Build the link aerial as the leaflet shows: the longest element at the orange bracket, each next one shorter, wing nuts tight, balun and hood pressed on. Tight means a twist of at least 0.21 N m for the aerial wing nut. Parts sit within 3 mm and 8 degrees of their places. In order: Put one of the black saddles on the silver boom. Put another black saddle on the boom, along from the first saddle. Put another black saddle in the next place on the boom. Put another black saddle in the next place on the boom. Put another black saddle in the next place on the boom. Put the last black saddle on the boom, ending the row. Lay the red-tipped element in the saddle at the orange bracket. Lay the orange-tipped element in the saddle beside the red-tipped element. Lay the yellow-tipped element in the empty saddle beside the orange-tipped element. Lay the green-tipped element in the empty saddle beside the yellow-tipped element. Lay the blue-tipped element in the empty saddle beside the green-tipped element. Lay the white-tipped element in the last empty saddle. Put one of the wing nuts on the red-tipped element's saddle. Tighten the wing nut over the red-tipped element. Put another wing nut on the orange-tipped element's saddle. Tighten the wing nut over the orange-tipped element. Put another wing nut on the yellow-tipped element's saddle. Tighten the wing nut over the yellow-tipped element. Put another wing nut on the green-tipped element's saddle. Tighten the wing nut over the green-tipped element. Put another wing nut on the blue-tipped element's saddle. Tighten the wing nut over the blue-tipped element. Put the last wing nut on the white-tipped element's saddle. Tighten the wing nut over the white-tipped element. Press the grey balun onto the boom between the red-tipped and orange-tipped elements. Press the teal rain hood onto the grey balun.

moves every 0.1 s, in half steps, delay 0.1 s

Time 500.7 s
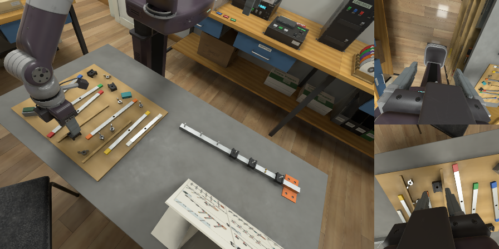C555 R426636332500600500415500552043e451533379 L576572451500600501445501416094e547480504

R500514504
R500508502
R500502502
R502500502
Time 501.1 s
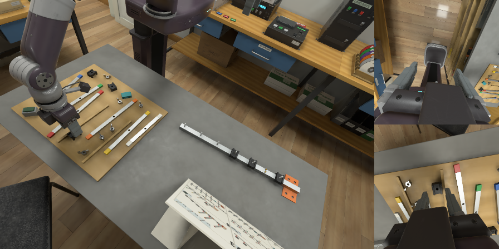C555 R426640332500600500415500552043e451536378 L576572451500600501445501416094e547480504

hold
hold
hold
R496498500
R492500499
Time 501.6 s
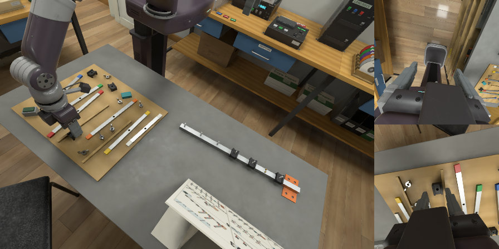C555 R426640332500600500415500552043e451536378 L576572451500600501445501416094e547480504

R494508501
R498514502500502500500
R500518500
R502520502
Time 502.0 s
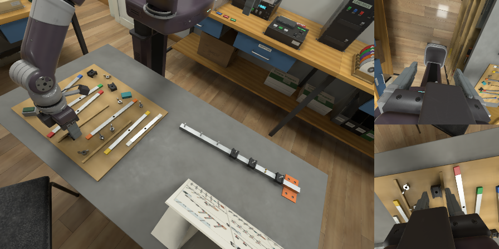C555 R424642332500600500415500553043e450538378 L576572451500600501445501416094e547480504

R502514502
R500506502
hold
hold
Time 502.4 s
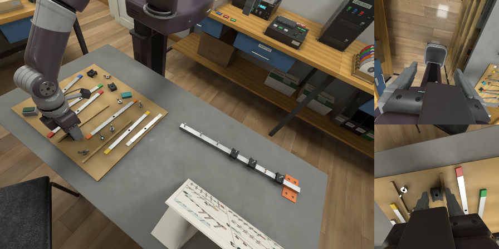C555 R425646332500600500415500553043e450541377 L576572451500600501445501416094e547480504

R500498502500500500460
R502498502500500500460
R502498502500500500460
hold
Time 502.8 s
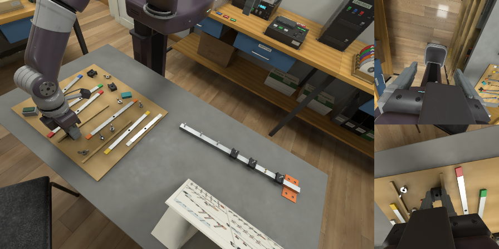C555 R425646332500600500415500553025e450541377 L576572451500600501445501416094e547480504

R500494502
R500478502
R504460502
R526448504
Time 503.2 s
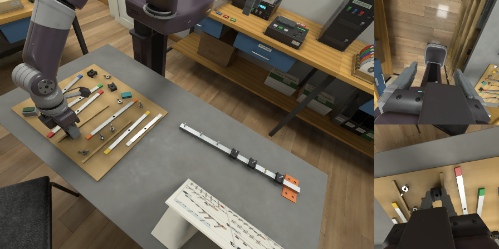C555 R425643332500600500415500553025e450540378 L576572451500600501445501416094e547480504

R554446504500498500500
R582460505
R600480504
R608494503500498498500
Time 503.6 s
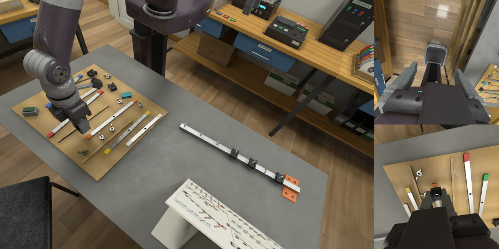C555 R438634332499600499415500552025e457528379 L576572451500600501445501416094e547480504

R610498503
R608498505502498498500
R610498505
R610498505500498498500
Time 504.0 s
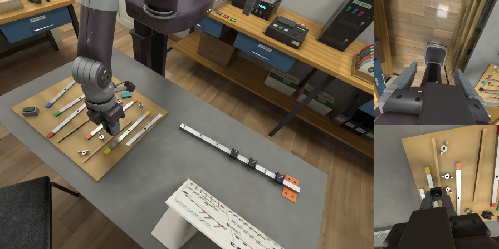C555 R461633332499600500414500551025e470523378 L576572450500600501445501416094e547480504

R610500505
R610498505500498498500
R610498505500496498500
R610498505
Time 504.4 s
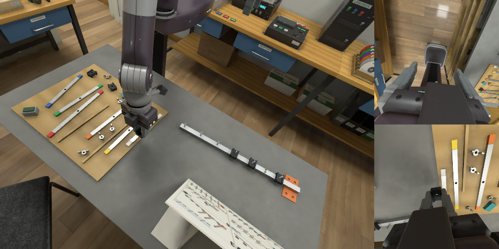C555 R485633332499600500413500550025e484521377 L576572451500600501445501416094e547480504

R610498505500498498500
R610498505500498498500
R610498505
R608498505500498498500
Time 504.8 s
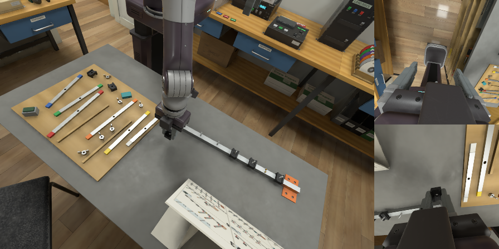C555 R508633333499600500412499548025e498522378 L576572450500600501445501416094e547480504

R608498505
R610498505500498498500
R608498507500496498500
R598498506
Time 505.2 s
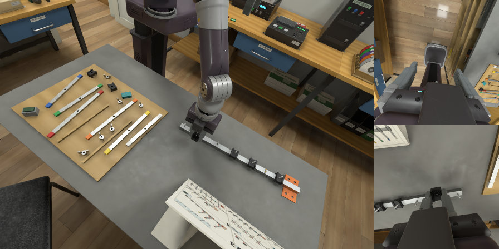C555 R532633333499600500412499547025e512526379 L576572450500600501445501416094e547480504

R586500505
R566502503
R544506504
R522504502
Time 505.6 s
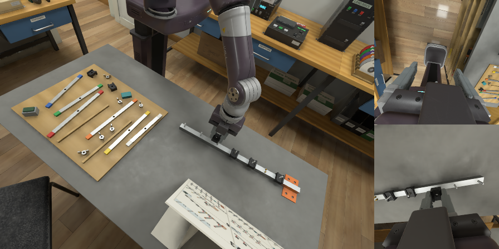C555 R548634333499600500411499546025e522532381 L576572451500600501445501416094e547480504

R508502503
R500500502
hold
hold
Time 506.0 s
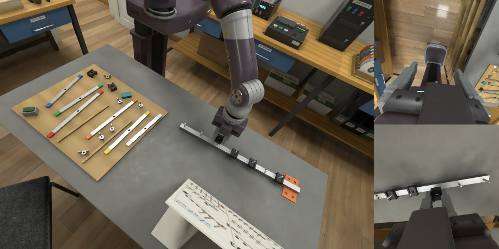C555 R550635333500600500411500546025e523533381 L576572451500600501445501416094e547480504

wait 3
R498496504
hold
hold
R500498504
hold
hold
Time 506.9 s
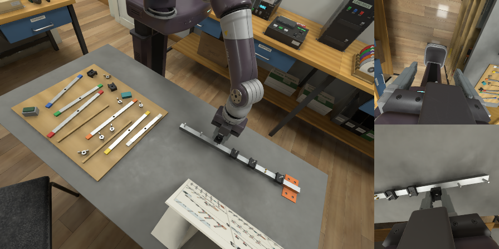C555 R550635333500600500411500546025e523533381 L576572450500600501445501416094e547480504

R502500500
R504504498
R504506500
R502506502
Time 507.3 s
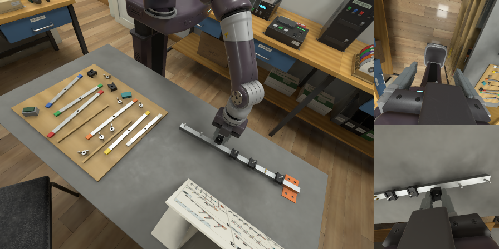C555 R550636333500600500411500546025e523534380 L576572451500600501445501416094e547480504

R500506502
R500508502
R500508502
R500508502
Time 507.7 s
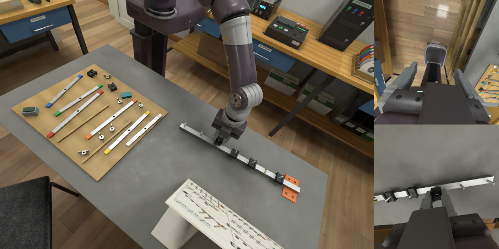C555 R551638333500600500411500546025e524536380 L576572451500600501445501416094e547480504

R500508502
R498510504
R498512504
R498510502
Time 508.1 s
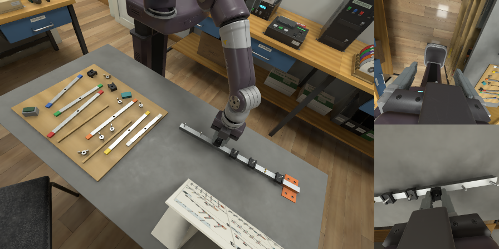C555 R551640333500600500411500546025e524538380 L576572451500600501445501416094e547480504

R500508502
R500506504
R500506504
R500508502
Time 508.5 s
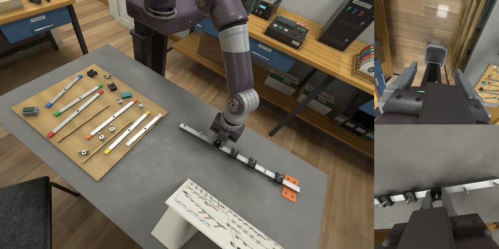C555 R551643333500600500411500546025e524540379 L576572451500600501445501416094e547480504

R500508502
R498508502
hold
hold
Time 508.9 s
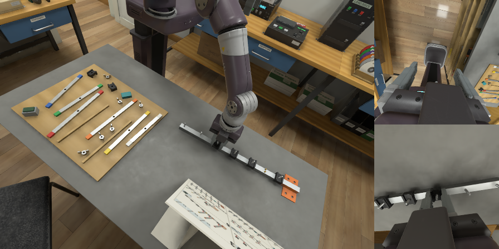C555 R551644333500600500411500546025e524541379 L576572451500600501445501416094e547480504

R500502504
hold
R500498502500500500500
hold
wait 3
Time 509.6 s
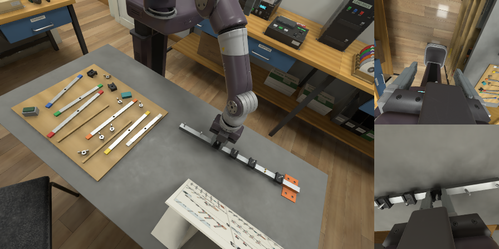C555 R551644333500600500411500546025e524541379 L576572451500600501445501416094e547480504

R500498502500500500515
hold
hold
hold
R498486504
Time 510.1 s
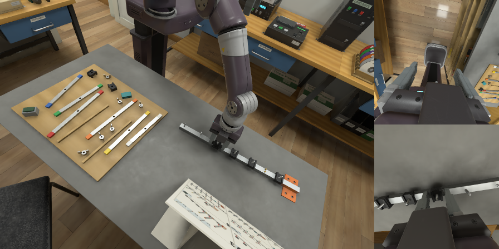C555 R551645333500600500411500546040e524542379 L576572450500600501445501416094e547480504

R498470506
R481462514
R451464530500500500503
R424474544
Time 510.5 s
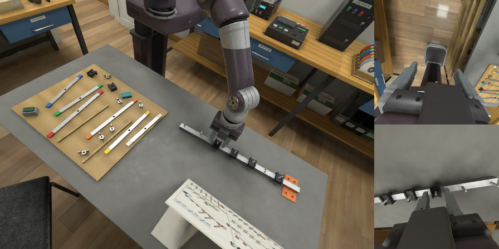C555 R549640334500600500411500546040e523536380 L576572450500600501445501416094e547480504

R410486551
R403494554
R401498556500498502500
R401500556
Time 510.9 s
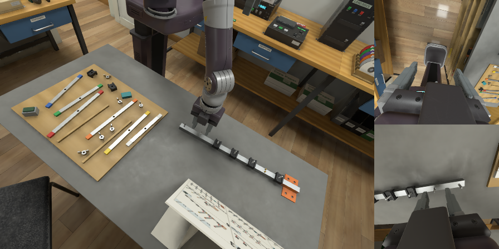C555 R534636342501600499411501546043e514523383 L576572451500600501445501416094e547480504

R403500556
R401500558
R401500558502500502500
R401500556502498502500
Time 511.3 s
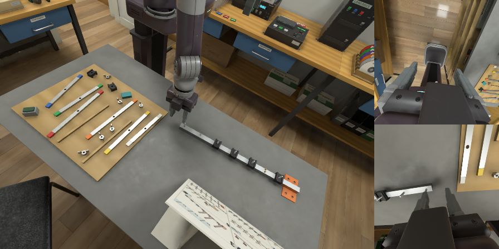C555 R510636356501600499411501545043e502516386 L576572451500600501445501416094e547480504

R401500556
R399500558
R401498558
R399498558
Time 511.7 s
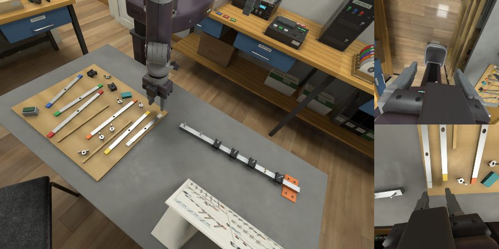C555 R489636368501600500410501544043e488512389 L576572450500600501445501416094e547480504

R399500556500498504500
R401500558
R401500558
R401500556
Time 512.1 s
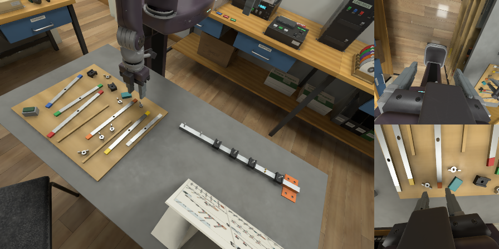C555 R468636380500600499410501543043e472510394 L576572451500600501445501416094e547480504

R401500558e420502542
R399498558500498500500e425504552 Le498502502
R399498558e427504552
R399500560e430506546
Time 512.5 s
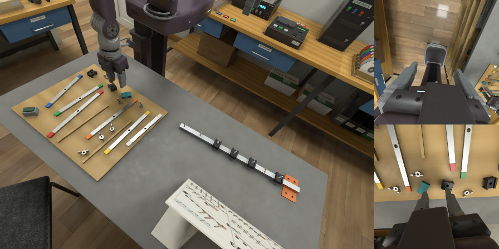C555 R450637390500600499410501543043e455510403 L576572451500600501445501416094e547481504

R401502560502500502500e434508547
R407502557
R415504551
R430510542
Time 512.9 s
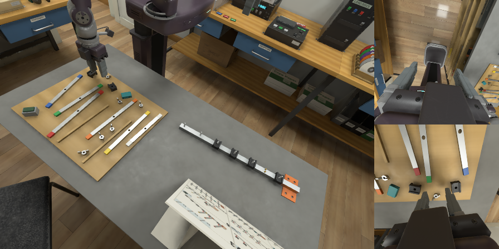C555 R426637403501600499409502542043e441512414 L576572451500600501445501416094e547481504

R453516530502498502500
R474516518
R489510507
hold
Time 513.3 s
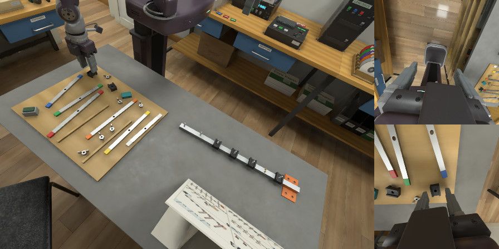C555 R415640410501600499409501541043e434515419 L575572451500600500445501416094e547481504

hold
hold
hold
hold
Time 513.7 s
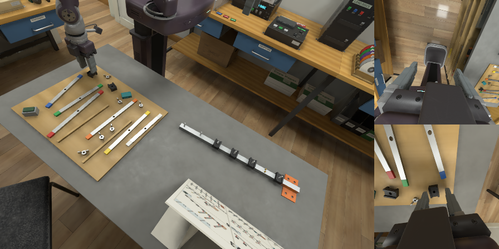C555 R415640410501600500409501541043e434516419 L576572451500600501445501416094e547481504

R504500500
hold
hold
R502498500
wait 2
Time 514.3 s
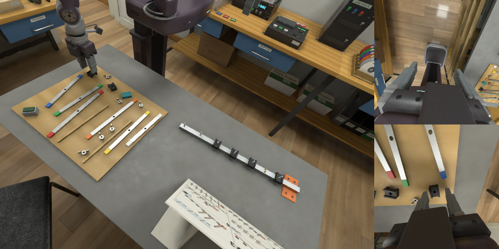C555 R415640410501600500409501541043e434516419 L576572451500600501445501416094e547481504

R506498499
R512500497
R510506499
R504510500
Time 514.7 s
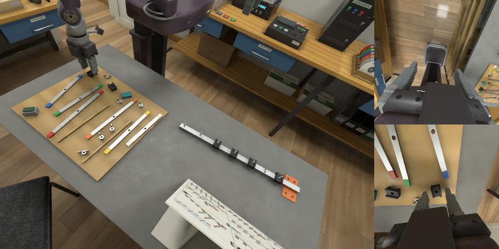C555 R417641409501600500409501541043e434516418 L576572451500600501445501416094e547481504

R502516502
R500520502500500502500
R502514502
R502506500
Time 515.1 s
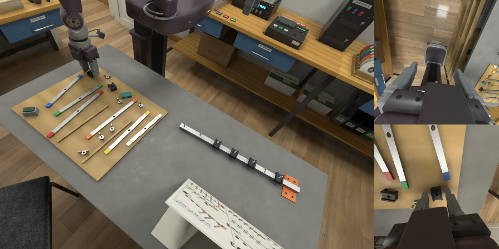C555 R417645409500600500409500541043e433519417 L576572451500600501445501416094e547481504

hold
hold
R502498502500500500460
R502498502500500500460
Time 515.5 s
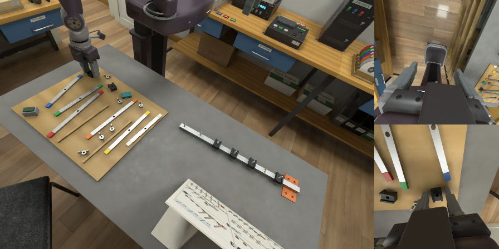C555 R417645409500600500409500541043e433520417 L576572451500600501445501416094e547481504

R500498500500500500462
R500498500
R502496502
R502480502
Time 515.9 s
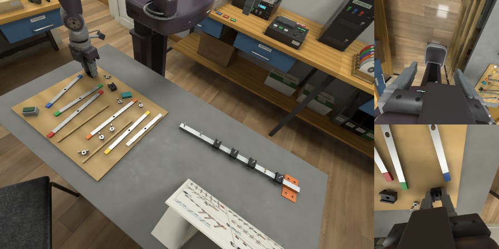C555 R417645409500600500409500541025e433520417 L576572451500600501445501416094e547481504

R506462499
R525452488
R548450476
R571466462500502498500
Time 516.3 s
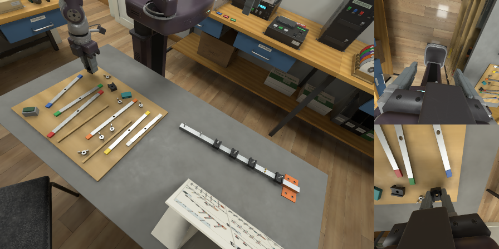C555 R420637407499600500409499541025e437514417 L575572451500600501445501416094e547481504

R588484451
R595496448
R597498448
R597498448498502498500
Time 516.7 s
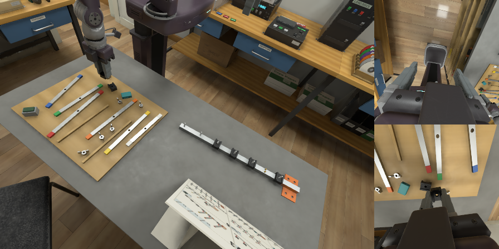C555 R438634397499600500409499542025e449508410 L576572451500600501445501416094e547481504

R597498448
R597498448
R599500448
R597498446
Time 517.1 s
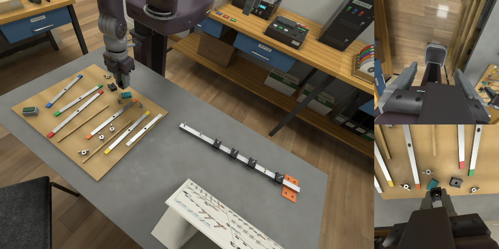C555 R459634385499600500410499543025e463508399 L576572451500600501445501416094e547481504

R597498446498502498500
R596498450
R598498450
R597498448
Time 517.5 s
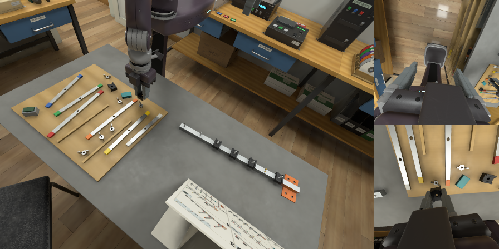C555 R479634373499600500410499544025e479508393 L576572451500600501445501416094e547481504

R596498450500502496500
R597498448
R596498450
R596498450
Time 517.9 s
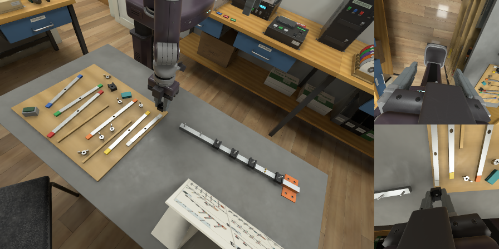C555 R499634361499600500411499545025e494511389 L576572450500600501445501416094e547481504

R596498450
R594498450500502498500
R592498451
R586498455
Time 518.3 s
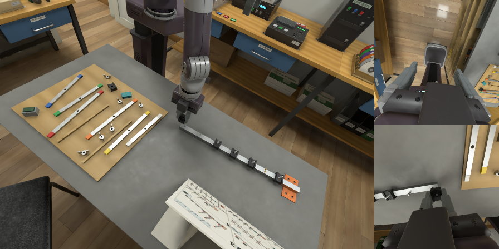C555 R519634350499600501411499546025e506516386 L576572450500600501445501416094e547481504

R575500462
R556504473
R538506481
R519504490498500498500
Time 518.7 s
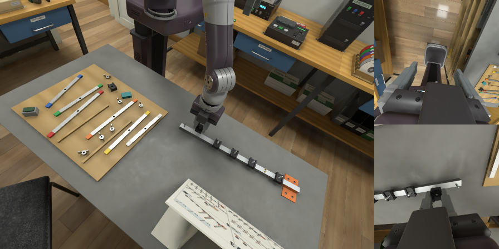C555 R534635342499600501411499546025e515523383 L576572450500600501445501416094e547481504

R506504499
hold
hold
hold
hold
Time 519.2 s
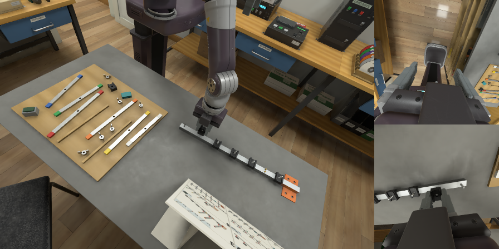C555 R535636341500600500411500546025e516525383 L576572451500600501445501416094e547481504

hold
R498496504
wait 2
R498498502
hold
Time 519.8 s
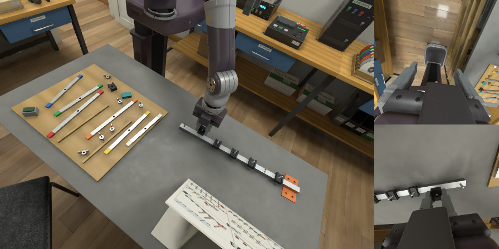C555 R535635341500600500411500546025e516525383 L576572451500600501445501416094e547481504

hold
R500502504
R500506506
R500506506
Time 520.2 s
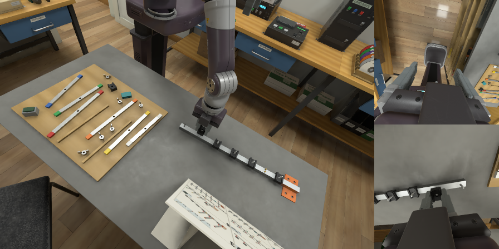C555 R535636341500600500411500546025e516525382 L576572450500600501445501416094e547481504

R500506504
R500508502
R500508502
R498508502
